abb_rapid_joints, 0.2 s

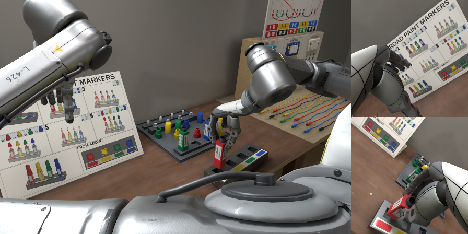R joints 60 57 -45 138 -126 100 -104, 463 -140 137, 2 0 -100, 100 8 1, 24, tips 15 30 134, 26 70 136, 7 70 135, -11 47 60. L joints 64 61 -39 123 61 -98 65, 635 228 274, 0 0 -100, -100 0 0, 104, tips 9 10 133, 25 -112 135, 7 -113 135, -11 -113 131. Torso joints 691. Base. Camera 41 371 530, 70 -56 -44, -61 -79 3
T_ROB_R: MoveAbsJ [60.2,56.8,-44.9,138.1,-126.2,99.8,-103.8], vmax, fine, tool0;
T_ROB_R: g_MoveTo 23.8;
T_ROB_R: Set_thumb [15.2,30.0,134.2];
T_ROB_R: Set_index [26.1,69.8,135.8];
T_ROB_R: Set_middle [6.7,70.2,135.2];
T_ROB_R: Set_ring [-10.7,46.6,60.5];
T_ROB_L: MoveAbsJ [64.2,60.7,-38.6,123.3,61.1,-97.6,65.4], vmax, fine, tool0;
T_ROB_L: g_MoveTo 103.7;
T_ROB_L: Set_thumb [8.8,9.9,133.1];
T_ROB_L: Set_index [24.9,-112.5,134.8];
T_ROB_L: Set_middle [6.5,-112.6,135.3];
T_ROB_L: Set_ring [-11.4,-113.3,131.3];
Set_torso [691.1];
Set_base [0.0,0.0,0.0];

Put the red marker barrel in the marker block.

T_ROB_R: MoveAbsJ [59.9,56.7,-45.3,138.1,-126.5,99.7,-103.7], vmax, fine, tool0;
T_ROB_R: g_MoveTo 8.3;
T_ROB_R: Set_thumb [16.2,40.9,131.2];
T_ROB_R: Set_index [25.4,64.6,134.5];
T_ROB_R: Set_middle [6.5,64.9,133.3];
T_ROB_R: Set_ring [-10.7,46.7,60.5];
Set_base [0.0,0.1,0.0];
